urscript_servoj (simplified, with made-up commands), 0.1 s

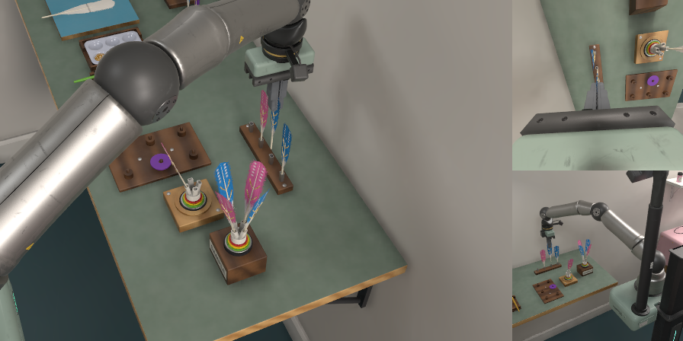R joints -18 58 21 53 -19 71 -53, 658 310 1005, 0 0 -100, -100 2 0, 1. Torso joints 591. Camera 222 -488 1873, 30 58 -76, 92 -40 5
servoj([-0.3056, 1.0204, 0.3725, 0.9251, -0.3370, 1.2447, -0.9330])
rq_move(253)
set_torso([0.591])

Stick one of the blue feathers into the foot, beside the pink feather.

servoj([-0.3381, 0.9163, 0.3214, 1.0601, -0.3162, 1.1989, -0.6976])
rq_move(255)
